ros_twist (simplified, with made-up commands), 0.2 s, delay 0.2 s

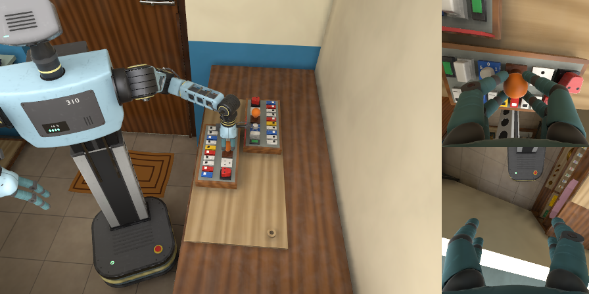R 379 -131 427, 0 0 -100, 0 100 0, 112, tips 19 -66 131, 19 66 131, -19 66 131, -19 -66 131. L 85 524 109, 0 0 -100, 96 -28 -1, 20, tips 19 18 130, 19 -18 130, -19 -18 130, -19 18 130. Base. Camera 926 226 1132, -62 20 -76, 30 95 0

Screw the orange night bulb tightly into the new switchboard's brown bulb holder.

right_twist: {linear: {x: 0.000, y: 0.000, z: 0.000}, angular: {x: 0.00, y: 0.00, z: 0.00}}
right_gripper: {position: 0.112}
right_thumb: {thumb_x: 0.000, thumb_y: 0.000, thumb_z: 0.000}
right_index: {index_x: 0.000, index_y: 0.000, index_z: 0.000}
right_middle: {middle_x: 0.000, middle_y: 0.000, middle_z: 0.000}
right_ring: {ring_x: 0.000, ring_y: 0.000, ring_z: 0.000}
left_twist: {linear: {x: 0.002, y: -0.001, z: -0.001}, angular: {x: 0.00, y: 0.00, z: -1.49}}
left_gripper: {position: 0.006}
left_thumb: {thumb_x: 0.000, thumb_y: 0.000, thumb_z: 0.000}
left_index: {index_x: 0.000, index_y: 0.000, index_z: 0.000}
left_middle: {middle_x: 0.000, middle_y: 0.000, middle_z: 0.000}
left_ring: {ring_x: 0.000, ring_y: 0.000, ring_z: 0.000}
cmd_vel: {linear: {x: 0.000, y: 0.000}, angular: {z: 0.00}}
